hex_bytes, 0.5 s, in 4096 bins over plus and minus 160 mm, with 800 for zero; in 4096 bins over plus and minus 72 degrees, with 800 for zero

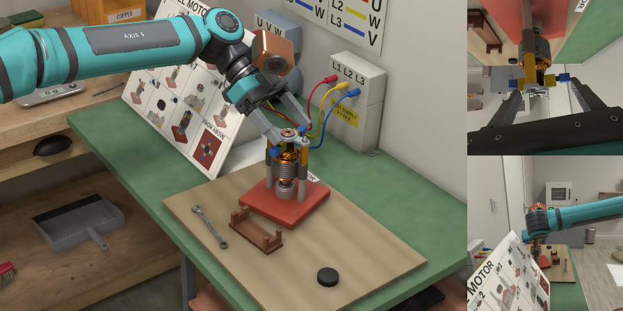R 102 682 1082, 60 58 -54, 62 9 78, 84. Camera 853, 0 56 83, 100 0 0

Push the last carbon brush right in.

80B7F78058048037FB332
